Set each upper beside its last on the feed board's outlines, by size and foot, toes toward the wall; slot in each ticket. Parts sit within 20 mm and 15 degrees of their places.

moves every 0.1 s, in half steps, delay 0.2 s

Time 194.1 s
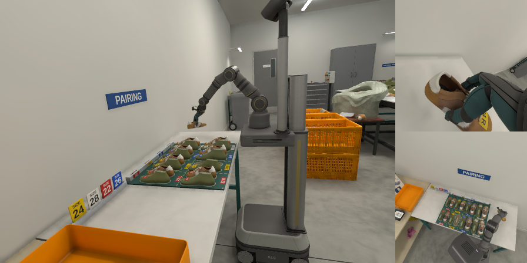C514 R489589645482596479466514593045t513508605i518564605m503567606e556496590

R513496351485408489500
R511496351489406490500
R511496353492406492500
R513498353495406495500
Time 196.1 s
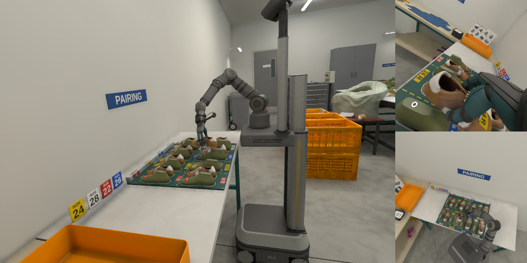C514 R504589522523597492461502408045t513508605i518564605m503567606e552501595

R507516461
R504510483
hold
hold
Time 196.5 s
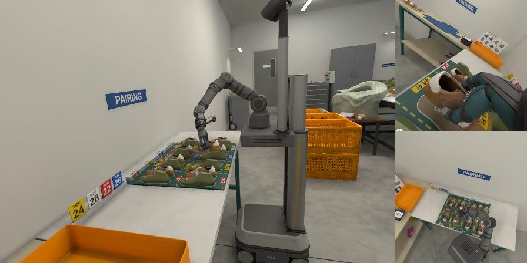C514 R505592511523597494473500404045t513508605i518564605m503567606e545507589

hold
hold
hold
R499498502
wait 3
R502508501500498498500
R504520501
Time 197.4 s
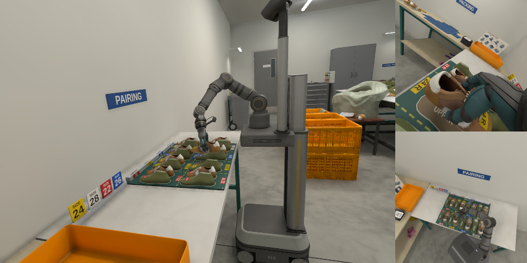C514 R505592511523597493473500404045t513508605i518564605m503567606e545508589

R504544501499496496500
R504562501
R504572501
R504570501
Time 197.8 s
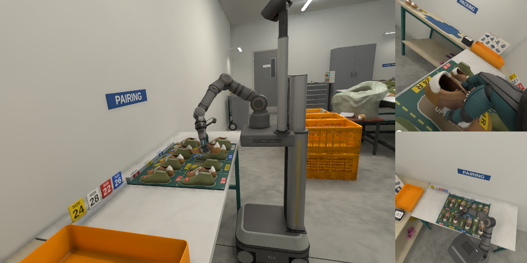C514 R506595511524597493474500403045t513508605i518564605m503567606e543509589

R502562501
R500550502
R500536502
R500524502
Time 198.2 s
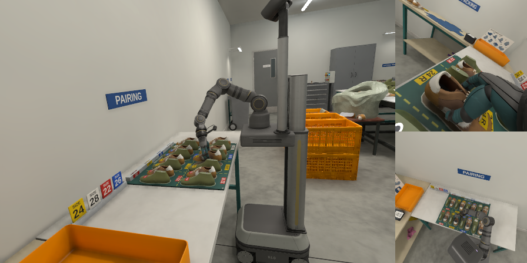C514 R506606510525597493475500403045t513508605i518564605m503567606e539516589

R500512500
hold
hold
hold
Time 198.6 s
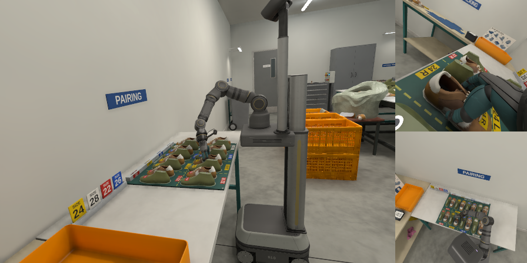C514 R506612511525597494475500403045t513508605i518564605m503567606e537520588

R500498502t500511499i499493499m501496499
Rt500504500i500498500m500499500
Rt500499500i500501500m500501500
R500496502t500499500i500501500m500501500
R500486502t500498500i500502500m500502500
R500472502t500498500i500502500m500503500
R500442502t500496500i500506500m500505500
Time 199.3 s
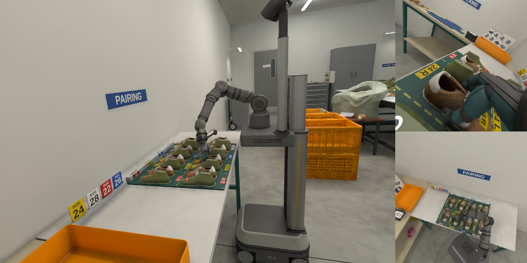C514 R506612510525597494475500403049t513506605i518566605m504569606e537520588

R497414503t500498500i500508500
R486394512500504500500t499500500
R471388524500512502500t500501500
R441400543501528504500
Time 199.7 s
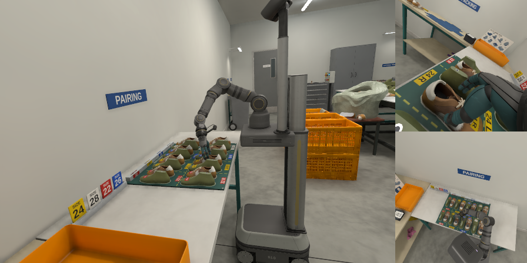C514 R506602511525597493475500403057t513503605i518572606m504574606e540515589

R414420562501544506500t500501500
R395448577504564509500
R385470584507578511500
R383486584509586510500
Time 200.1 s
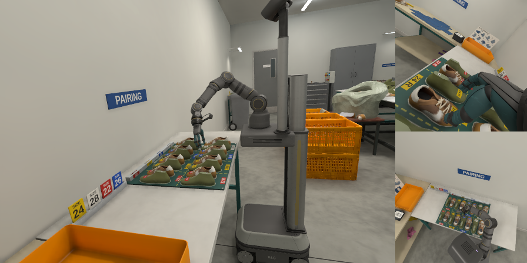C514 R496587517522597490460500408058t513504605i518574605m504574606e547506591

R384494582511590510500
R388498581513590509500
R389500578515592509500
R388498579515592509500
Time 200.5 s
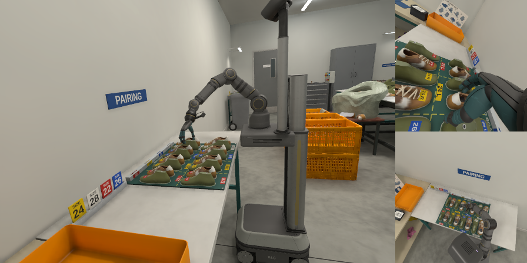C514 R478585530512599488423501436057t513504605i518574605m504574606e551501588

R384496580516592508500
R378498581516588506500
R376500582517584504500
R387508575515570504500
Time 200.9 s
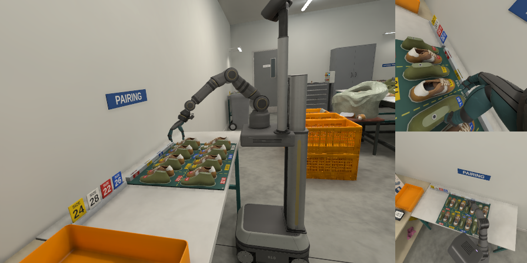C514 R460586543504600492402502482057t513504605i518574605m504574606e550500573

R402514563513554503500
R432522543509534502500
R460526528506520501500
R481520515
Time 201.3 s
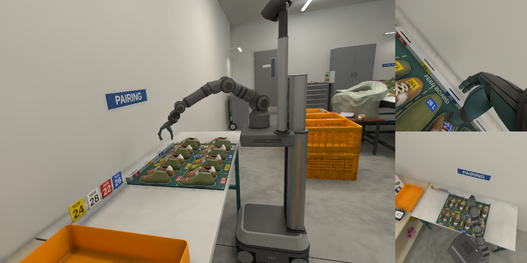C514 R442587555501600498402501520057t513504605i518574605m504574606e543512561

hold
hold
hold
R500500502
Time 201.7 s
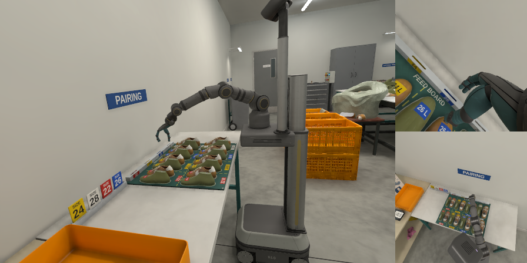C514 R438590557501600500403501525057t513504605i518574605m504574606e539520560

hold
B500502500
B501506500
B501513500
B502521500
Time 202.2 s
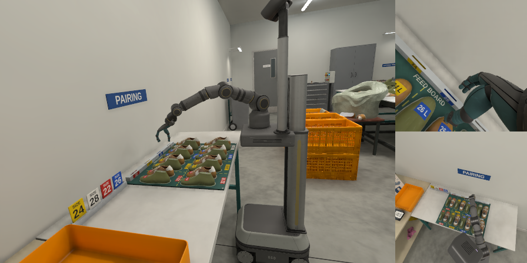C514 R438590557500600500403501525057t513504605i518574605m504574606e539520560

B502529500
B503535500
B504541500
B505547500
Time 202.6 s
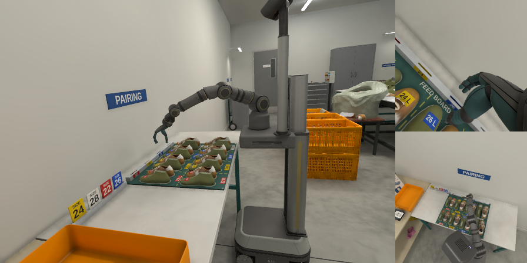C514 R435590548500600500403501525057t513504605i518574605m504574606e536520552

B505553500
B505558500
B506563500
B506567499
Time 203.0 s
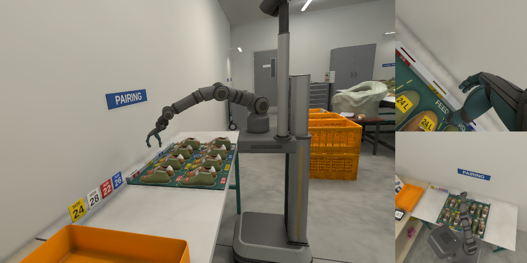C514 R428590529501600500403501525057t513504605i518574605m504574606e529520534

B507570499
B507572500
B507574500
B507575500
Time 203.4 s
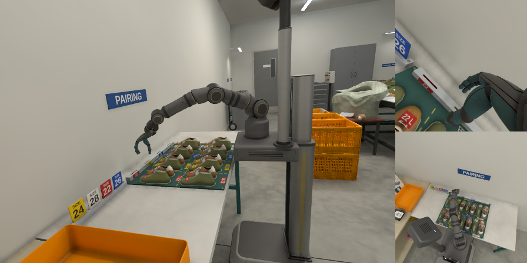C514 R418590503500600500403500526057t513504605i518574605m504574606e520520509

B507575500
B507575500
B507574500
B507572500
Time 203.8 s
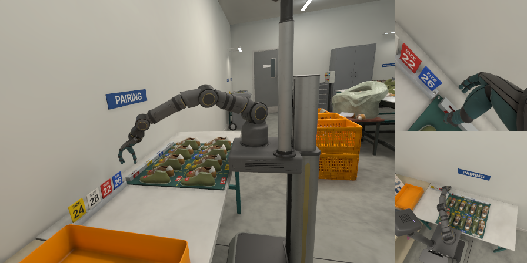C514 R407590473501600500403501525057t513504605i518574605m504574606e509520479

B506569500
B506566499
B506562499
B505558500
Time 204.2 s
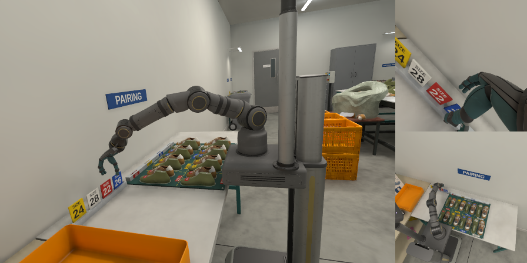C514 R396590445501600500403501526057t513504605i518574605m504574606e499520451

B505553500
B504547500
B504540500
B503534500
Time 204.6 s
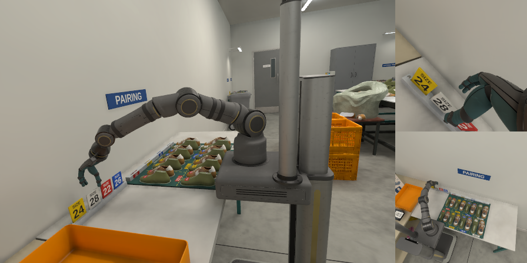C514 R388590423500600500403500526057t513504605i518574605m504574606e490520428

B503528500
B502521500
B501513500
hold
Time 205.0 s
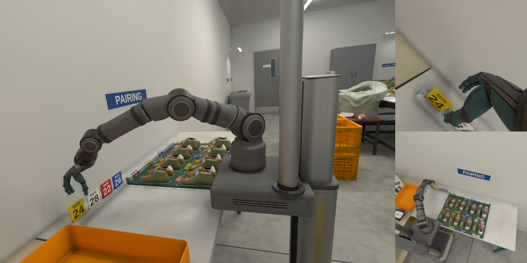C514 R383590410501600500403501526057t513504605i518574605m504574606e485520414

hold
hold
hold
hold
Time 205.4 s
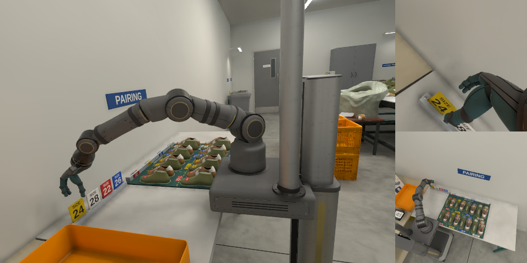C514 R383590409500600500403500526057t513504605i518574605m504574606e484520411

R500500500t500504500i500496500m500495500
R500504500t500510500i500490500m500489500
R500510498t500511500i500489500m500488500
R499516496t500510500i500489500m500487500
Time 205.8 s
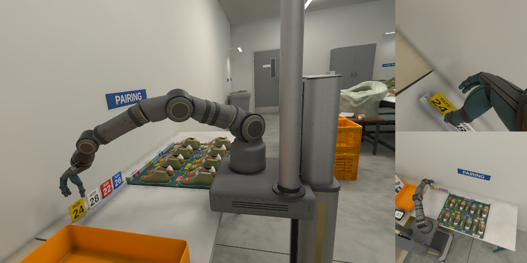C514 R383590408501600500403501526053t513506605i518572606m504571606e484520411

R499524494t500510500i500489500m500494500
R499532494t500509500i500494500m500494500
R499538496500502502500t500504500i500496500
R500542498i500498499m500498499
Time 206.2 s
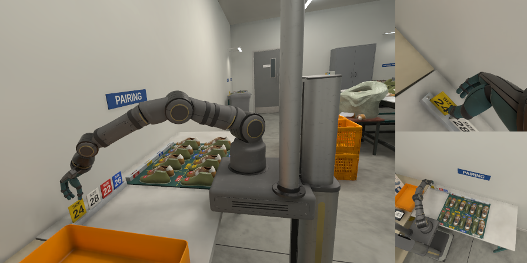C514 R383593407501600500403501526027t513519605i518558606m504558606e483522410

R502540500t500505499i500494499m500497499
R500536502t500502500i500499500m500499500
R502526501
R500518502m500501500
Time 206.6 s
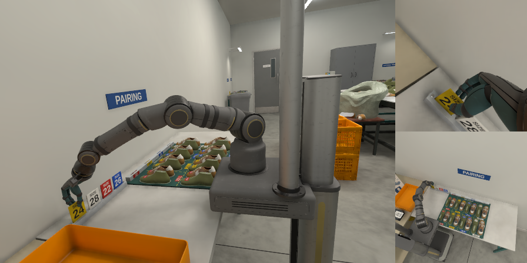C514 R382599407500600500404500527018t513524604i518553605m504555605e482525409

hold
hold
hold
hold
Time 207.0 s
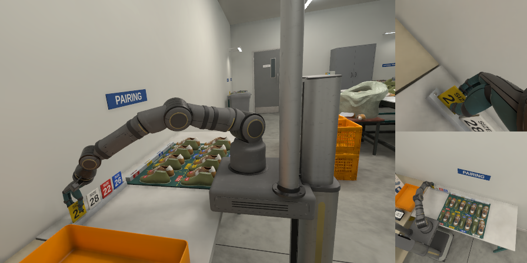C514 R382602407500600500404500527019t513524605i518555605m504555605e482527409

Rt500504500i500497500m500497500
Rt500506500i500495500m500495500
Rt500506500i500495500
Rt500506500i500495500m500495500
Rt500506500i500495500m500495500
Rt500506500i500494500m500495500
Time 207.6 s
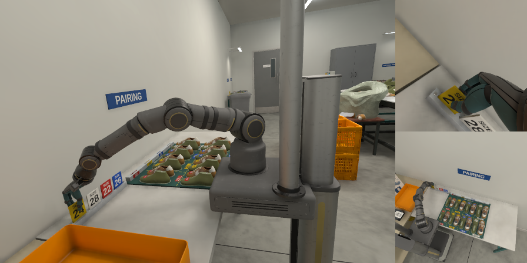C514 R382603407500600500404500527010t513528605i518551605m504551605e482527409

Rt500505500i500494500m500495500
R500494502t500503499i500498499m500499500
R500488502t500507497i500496498m500499499
R500476502i500497498
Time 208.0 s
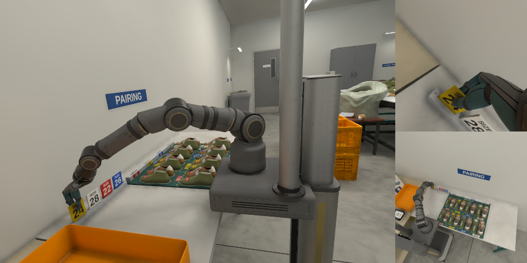C514 R382602407500600500404500527001t513532606i518546606m504546606e482527409

R500464502i500498499
R502448501i500499499
R507438502
R521436501
